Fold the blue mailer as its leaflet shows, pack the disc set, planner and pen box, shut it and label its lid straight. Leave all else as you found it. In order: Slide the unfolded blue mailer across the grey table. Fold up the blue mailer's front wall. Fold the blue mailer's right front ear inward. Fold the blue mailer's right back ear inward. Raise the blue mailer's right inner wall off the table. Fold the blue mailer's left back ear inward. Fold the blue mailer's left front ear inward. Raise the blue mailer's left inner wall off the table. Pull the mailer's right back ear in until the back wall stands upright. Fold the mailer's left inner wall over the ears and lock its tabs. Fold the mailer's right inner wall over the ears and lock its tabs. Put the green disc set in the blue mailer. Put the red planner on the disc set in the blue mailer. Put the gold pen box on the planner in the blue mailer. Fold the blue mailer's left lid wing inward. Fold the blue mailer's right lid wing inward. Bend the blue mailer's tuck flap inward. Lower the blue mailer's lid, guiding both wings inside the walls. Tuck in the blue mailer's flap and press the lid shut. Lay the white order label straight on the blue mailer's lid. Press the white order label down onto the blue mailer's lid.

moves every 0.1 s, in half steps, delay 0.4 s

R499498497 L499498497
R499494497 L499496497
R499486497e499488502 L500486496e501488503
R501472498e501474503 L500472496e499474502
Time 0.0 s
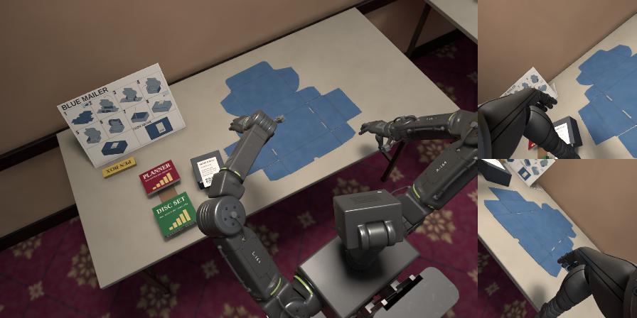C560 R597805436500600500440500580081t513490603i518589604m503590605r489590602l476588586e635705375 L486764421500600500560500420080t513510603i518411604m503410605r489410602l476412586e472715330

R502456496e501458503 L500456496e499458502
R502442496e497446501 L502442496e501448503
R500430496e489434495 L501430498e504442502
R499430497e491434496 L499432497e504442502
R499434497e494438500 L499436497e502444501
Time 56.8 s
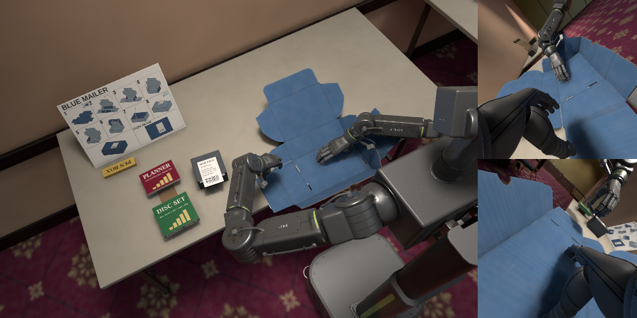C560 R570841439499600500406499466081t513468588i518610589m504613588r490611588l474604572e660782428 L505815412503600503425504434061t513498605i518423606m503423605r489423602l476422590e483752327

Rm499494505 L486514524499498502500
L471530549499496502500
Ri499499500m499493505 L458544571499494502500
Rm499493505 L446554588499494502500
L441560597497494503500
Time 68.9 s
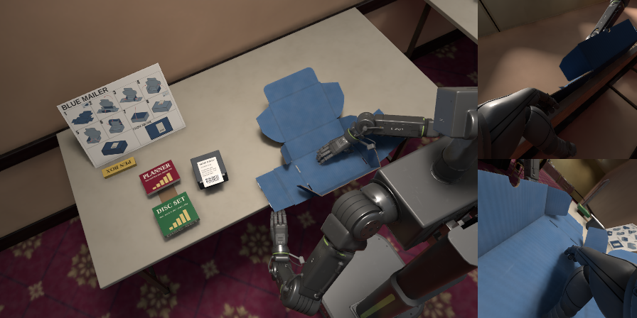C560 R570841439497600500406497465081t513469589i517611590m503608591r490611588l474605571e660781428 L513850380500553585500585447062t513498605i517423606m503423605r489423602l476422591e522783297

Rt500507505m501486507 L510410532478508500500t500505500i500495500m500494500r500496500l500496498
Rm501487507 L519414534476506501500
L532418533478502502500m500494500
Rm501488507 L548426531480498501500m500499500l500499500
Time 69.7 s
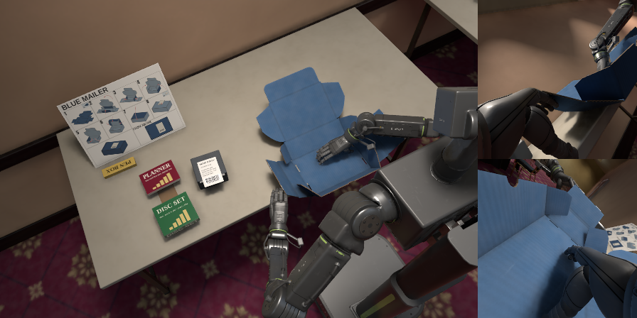C560 R570841439497600500406497466081t513469589i517611590m503609592r490611588l474605571e660781428 L515824388506568573494574433071t513503604i517419606m503417605r489419602l476418589e509764286

Rm501490506 L584476532489488500500i501496499
L586484533492488499500
L578488532492488499500t500504499i502495498m500496500r500496500l499495497
Rm502491505 L561490525494490500500
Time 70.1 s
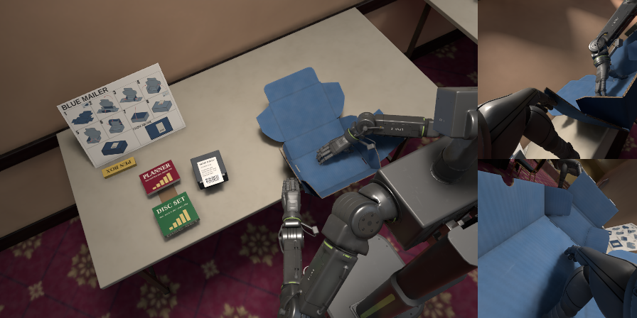C560 R570841439497600500406497466081t513469589i517611590m503609592r490611588l474605571e660781428 L526816392502573568498568427080t512507604i517413605m503414605r489413602l477417588e518766280

L530494510494494500500
Rm502491505 L487498490
Rt500507505 L451504473498502499500
Rm502492505 L428508464500506500500
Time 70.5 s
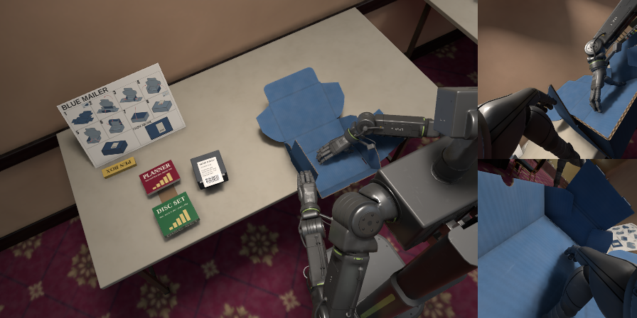C560 R570841439497600500406497466081t513469589i517611590m503609592r490611588l474605571e660781428 L539813397498577564503564424080t513509604i517411604m503412606r489411602l477416588e540776279

L420516463500508500500
Rt500506505 L419524465500508500500
Rm502493505 L421532465500510500500
L424538469499510502500i501499500
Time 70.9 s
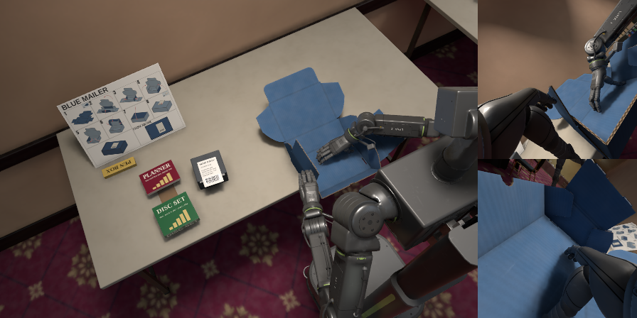C560 R570841439498600500406498466081t513469589i517611590m503609591r490611588l474605571e660781428 L535813394497578563504563422080t513511603i518409603m503410605r489409602l477415587e541775278

L433536473499510502500e398444523
Rm502493504 L448530479i500499500e425458523
Rm502494504 L465520486500504500500i499501500e452472517
hold
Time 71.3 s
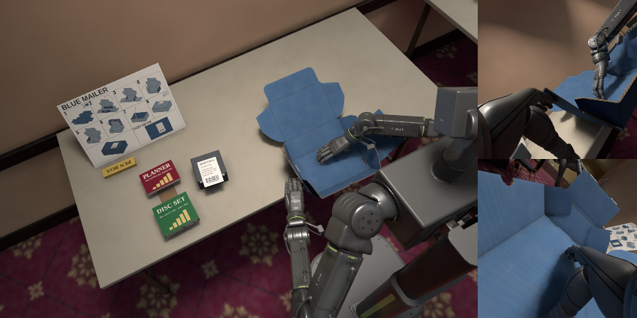C560 R570841439497600500406498466081t513469589i517611590m503609591r490611588l474605571e660781428 L525817389500578563501563422080t512511603i518409604m503410605r489409602l477415587e526767277

Li499501500
Rm502495504
hold
hold
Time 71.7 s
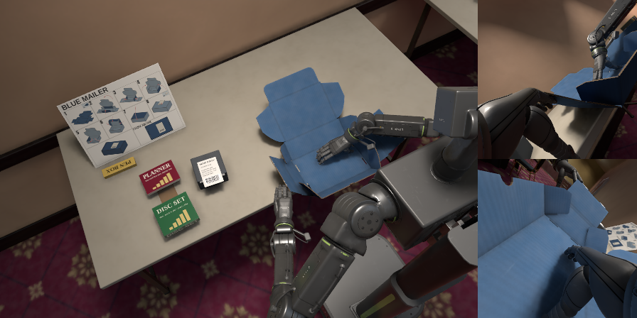C560 R570841439498600500406498466081t513469589i517611590m503609591r490611588l474605571e660781428 L517821386502578563497563423080t512511603i518411604m503410605r489409602l477415587e512760280

hold
Rm502495504
Rm502496504 L499502502
Rt500506504
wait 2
R503512497m502496504 L499500502
R503504497t500505505i500496503m501495505r500497503l501497503
R503482497t500508507i500490507m500491507r500491507l502493508
R503458497t500511509i501487509m500487509r500487509l502489510
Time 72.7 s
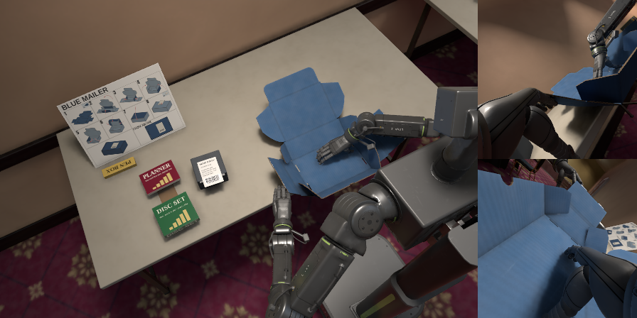C560 R570841439498600500406498466081t513469589i517611590m503610591r490611588l474605571e660781428 L516822385503578563497563422080t512511603i517414605m503410605r489409602l477415587e511759281

R503424499i501488508m500486509r500487509l501489509
R503394499i500490507m500487507r500488508l500490508
R503378499t500503502i500490506m500488505r500488505l500490506
R507378505500498500500t500504503i500489505m500488504r500486503l500491505
R520394525498494506500t500506504i500487503m500490502r500488501
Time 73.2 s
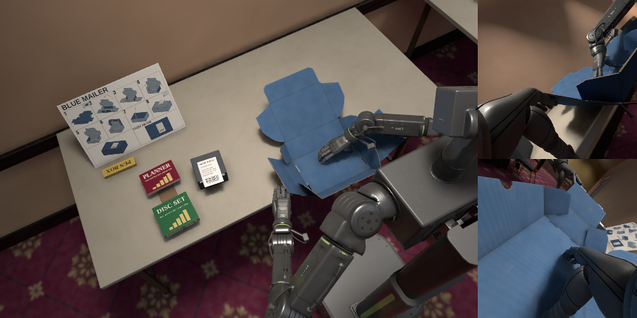C560 R570839439499600500406499466081t513475595i517602596m503604597r490603594l476597579e661781429 L516822386503578563497563422080t512511603i517414605m503410605r489409602l477415587e511759281

R540416551496490509500t500508504i500490501m500490501r500488500
R556442575494484515500t500510503i500490500m500488500r500489500
R568464593491482518500t500513502i500489500m500489500r500489500l501495502
R573476601492480520500t500513501i500488500m500488500r500495500l501489503
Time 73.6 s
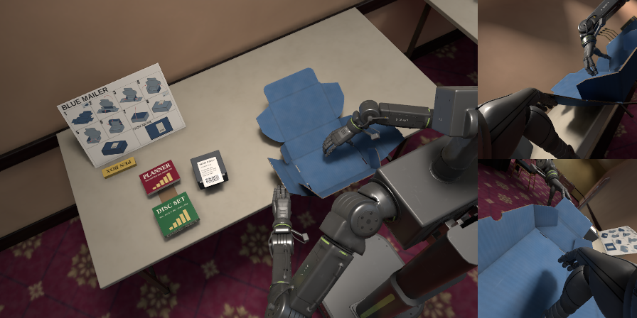C560 R570822439500600500406500466081t513482600i518589604m503588605r490587602l476584588e663776433 L516822386503578563497563422080t512511603i517414605m503410605r489409602l477415587e511759281

R574482604492480520500t500510500i500496500m500495500r500495500l500489502
R573484601492480520500t500509500i500496500m500495500r500496500l500492501e514468519
R569486595492482518500t500511500l500496500e506460526
R556488579494486515500t500502500e501458529
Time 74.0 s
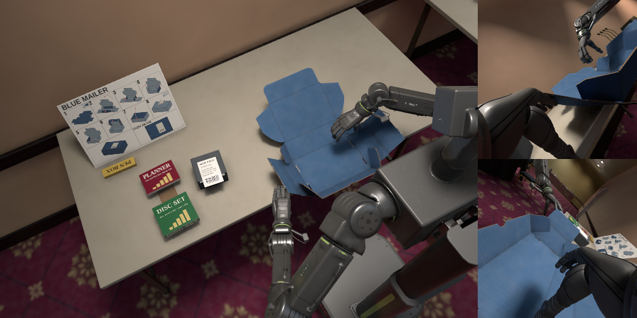C560 R577811449493600497409493459067t513494605i518574605m503574606r490572602l477580589e669770437 L516822386503578563497563422080t512511603i517414605m503410605r489409602l477415587e511759281

R541492558496490509500t500507499i500493499m500497499e498462525
R523494533500494506500t500502500i500499500m500500499e498474516
R513496516t500503500i500499500m500500499
Rt500501500i500503500m500501500
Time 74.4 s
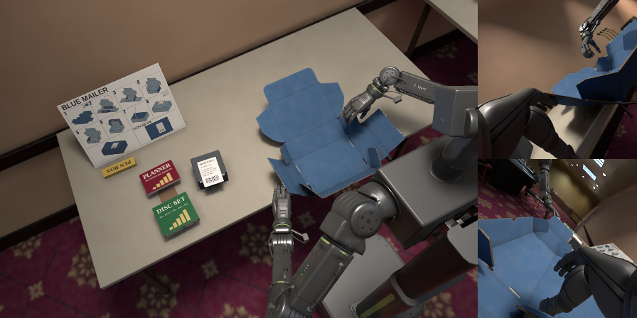C560 R588808465483598490416481450046t513508605i518567606m503566606r490566602l477568592e672765439 L516822386503578563497563422080t512511603i517414605m503410605r489409602l477415587e511759281

hold
hold
R501500498
hold
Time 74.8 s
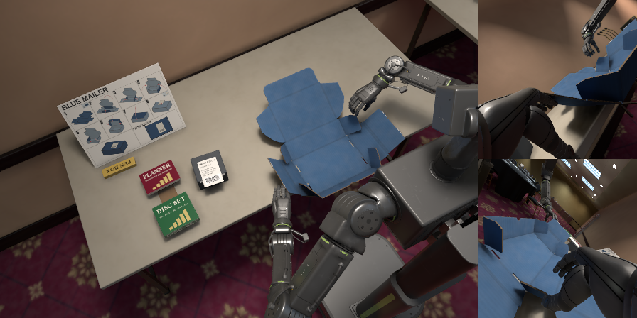C560 R593807472479597488419476447040t513512605i518564605m503565605r490566602l477568592e672761442 L516822386503578563497563422080t512511603i517414605m503410605r489409602l477415587e511759281

hold
hold
R502498496
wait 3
R499506497t500502500i500498500m500499500r500498500l500498500
R499514497t500507499i500497500r500495500l500495500
R495530496t500502500i500498500m500498500r500498500l500498500e488506502
R493542495499498502500t500503500i500498500m500499500r500497500l500497500
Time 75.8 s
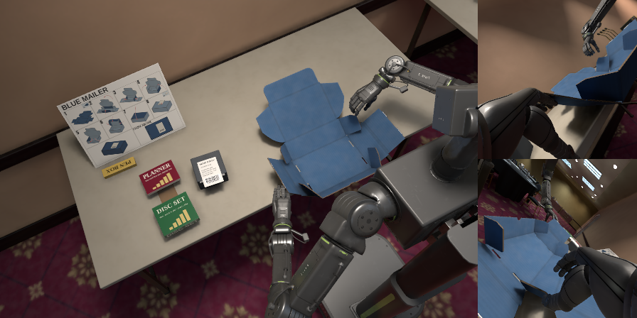C560 R593807472479597488419476447040t513513605i518566605m503565605r490566602l477568592e673760442 L516822386503578563497563422080t512511603i517414605m503410605r489409602l477415587e511759281

R492550494t501516497i500491499m500496500
R490552494t500501500i500498500m500499500
R490552492500500500500t500505499i500497500m500498500
R490548492t499493501i500502500
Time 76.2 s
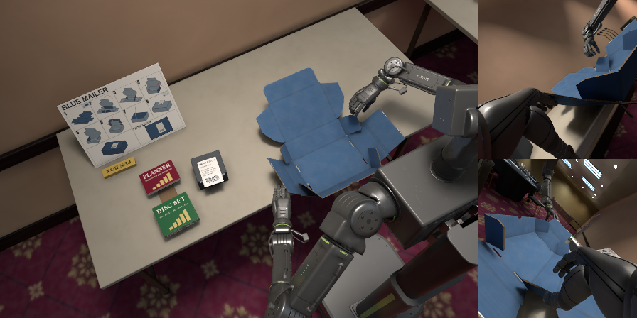C560 R593810472479597488419476447034t513517604i518563605m503564605r490563602l477564592e672761442 L516822386503578563497563422080t512511603i517414605m503410605r489409602l477415587e511759281

R492540492i500501500
R493528495
R497516497
hold
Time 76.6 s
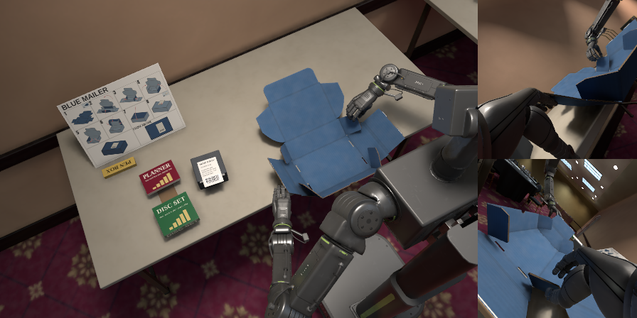C560 R591818471479597487420475446025t513523604i518559605m503561605r490561602l477563592e669764442 L516822386503578563497563422080t512511603i517414605m503410605r489409602l477415587e511759281

hold
Rt500502500i500498500m500498500r500497500l499497500
Rt500504500i500496500m500496500r500494500l499495500
Rl500495500
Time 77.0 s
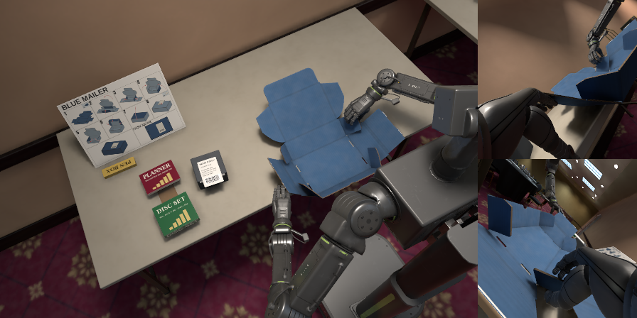C560 R590823471479597487419475446029t512518604i518560605m503561605r490561602l477563592e666766441 L516822386503578563497563422080t512511603i517414605m503410605r489409602l477415587e511759281

Rt500504500i500496500m500496500r500494500l500495500
Rt500503500i500496500m500496500r500494500l500495500
Rt500503500i500496500m500496500r500494500l500495500
Rt500503500i500496500m500496500r500494500l500495500
Rt500503500i500496500m500496500r500494500l500495500
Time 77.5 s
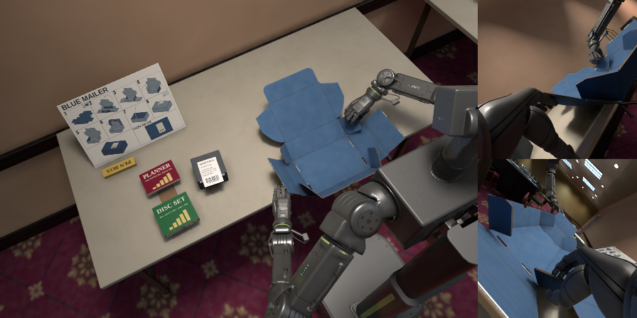C560 R590823471479597488419475446023t512521604i518557605m504558605r490556602l477558592e666766441 L516822386503578563497563422080t512511603i517414605m503410605r489409602l477415587e511759281

Rt500504500i500496500m500496500r500494499l500495500
Rt500504500i500496500m500496500r500495499l500495500
Rt500504500i500496500m500496500r500499500l500495500
Rt500499500i500496500m500496500
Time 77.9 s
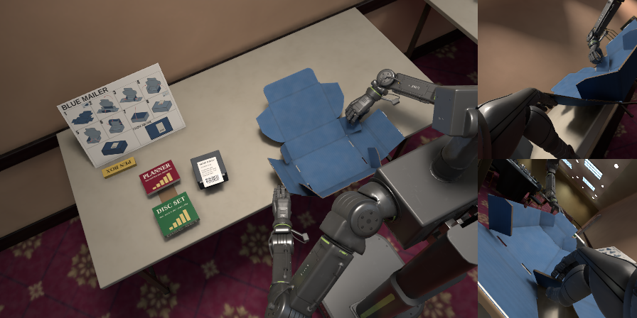C560 R590823471479597488419475446015t512525604i518552605m504553605r490549603l477552592e666766441 L516822386503578563497563422080t512511603i517414605m503410605r489409602l477415587e511759281

Ri500495500m500496500
Rm500496500r500499499
Rt501509498i500497499m500499500r500498499
Rt502523492i499491496m500496498r500496498
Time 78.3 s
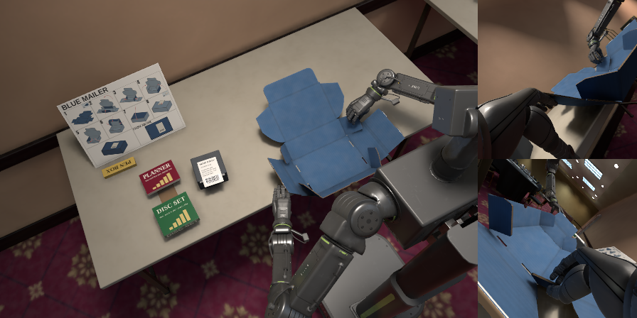C560 R590823471479597488419475446007t512528605i518547605m504548605r489545603l477546592e666766441 L516822386503578563497563422080t512511603i517414605m503410605r489409602l477415587e511759281

Rt504533484i498486492m500493496r501495498l500497500
Rt505533482i498484491m501491494r501494497
Rt505532482i498483490m501489494r501493497
Rl501498499
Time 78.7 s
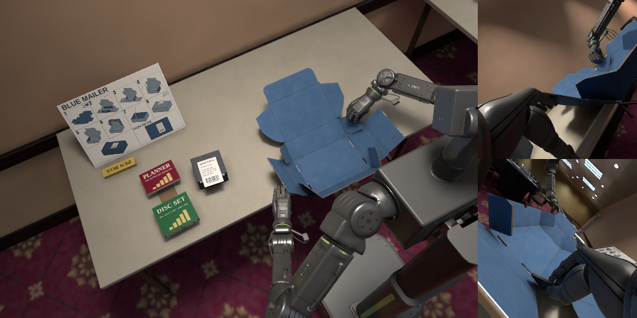C560 R590823471479597488419475446003t512527604i518542605m504544605r489545602l477544592e666766441 L516822386503578563497563422080t512511603i517414605m503410605r489409602l477415587e511759281

Rm499490495l502498499
hold
hold
hold
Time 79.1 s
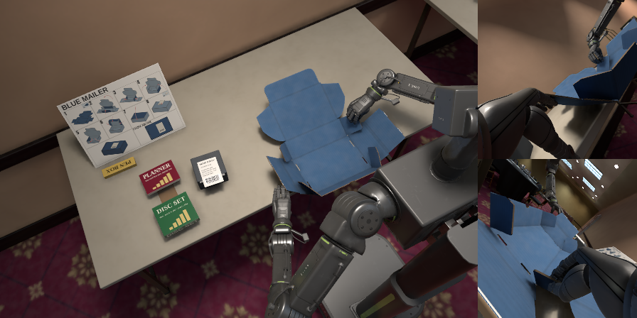C560 R590823471479597488420475446000t513532604i518541604m505543604r489544602l476542592e666766441 L516822386503578563497563422080t512511603i517414605m503410605r489409602l477415587e511759281

R502500496504502500500
R501500492508504501500 Lm501500499
R502500486515506500500m503490494l500499500
R502500479523508501500
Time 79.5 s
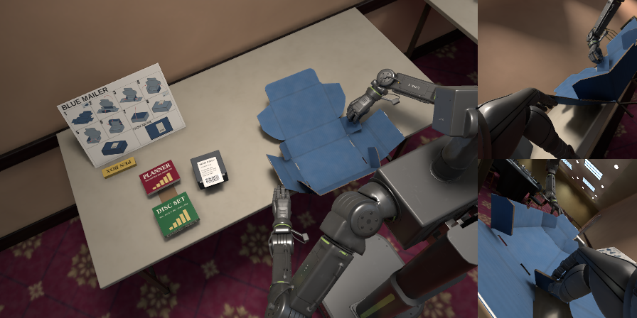C560 R590822470479597487420475446000t512532604i517541604m501543605r489543602l477541592e666766441 L516822386503578563497563422080t512511603i517414605m503410605r489409602l477415587e511759281

R501500472528508501500
R500500468532510502500 Lm500499500
R499502465532510502500
R499504465533510503500
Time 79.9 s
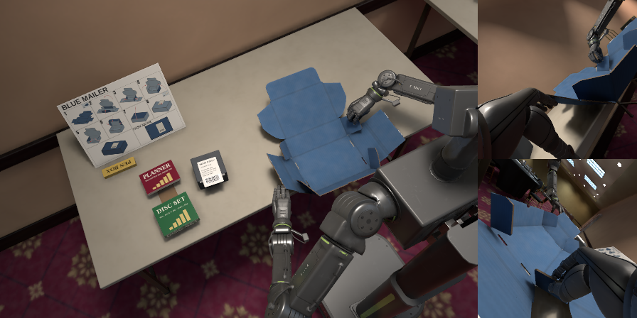C560 R590822470478597493419478446000t512532604i517541604m501543605r489543602l476541592e668766440 L516822386503578563497563422080t512511603i517414605m504410605r489409602l477415587e511759281

R499506465532512502500
R498506462530512501500 Lm500500501
R495510459523516497500
R492514456516518492500
